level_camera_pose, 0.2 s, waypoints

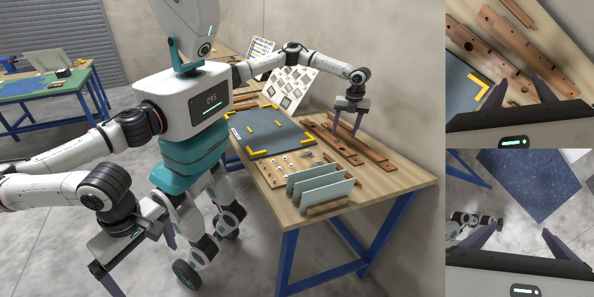R -204 497 250, 0 100 0, -59 0 -80, 128. L 510 573 867, -1 100 0, 91 1 -43, 68. Base. Camera 629, -4 58 81, 100 7 0
R449624312500600500441500420128 L627643467499600500591501457068 B500500500

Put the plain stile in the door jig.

L638643467500600500600500497068
